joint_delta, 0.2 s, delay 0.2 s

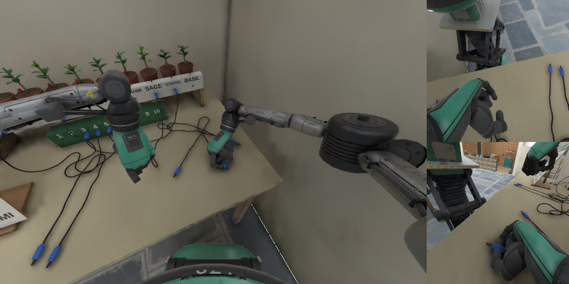R joints 80 16 -96 57 -56 90 107, 420 -39 3, -43 -23 -87, -49 87 1, 2, tips 18 34 106, 18 57 108, 7 45 62, -10 42 57, -22 41 51. L joints 87 60 -82 121 -80 105 109, 344 239 134, 14 49 -86, 72 54 43, 14, tips 17 -27 106, 17 -68 107, 7 -44 74, -10 -40 66, -21 -39 60. Torso joints 243. Base. Head 0 43. Camera 137 0 490, 64 0 -77, 0 -100 0

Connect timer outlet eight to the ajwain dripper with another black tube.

R545483512485516551534498t500504498i501494497m500500500r500501499l500500500 L490451496433517496520501t500501500i500500500m500500500r500500500l500500500 B500500500
